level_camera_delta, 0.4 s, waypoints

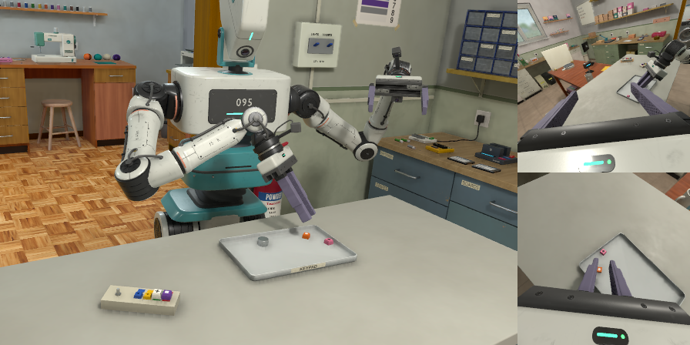R 150 448 1101, 57 79 -22, -36 -1 -93, 26. L 391 211 1318, -22 30 -93, -97 7 25, 128. Base. Camera 518, 2 30 95, 100 -7 0

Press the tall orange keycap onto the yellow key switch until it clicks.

R506513505500500500500 L500500500
